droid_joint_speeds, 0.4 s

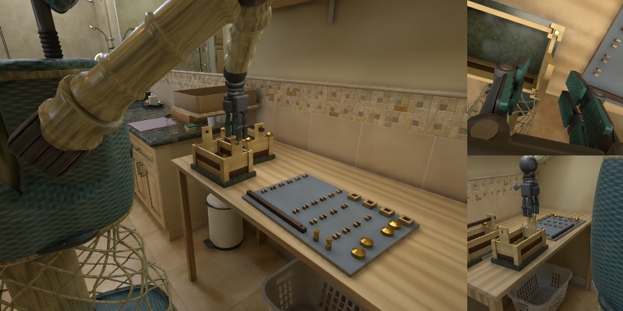R joints 129 19 61 116 -60 -64 59, 579 68 203, 0 0 -100, 36 -93 0, 52. Torso joints 575. Base. Camera 283 -859 491, 27 89 -36, 95 -30 -3

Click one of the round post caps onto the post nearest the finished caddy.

[0.07, 0.25, -0.04, 0.04, 0.01, -0.12, -0.17, 0.54, -0.001, 0.000, 0.000, 0.000]
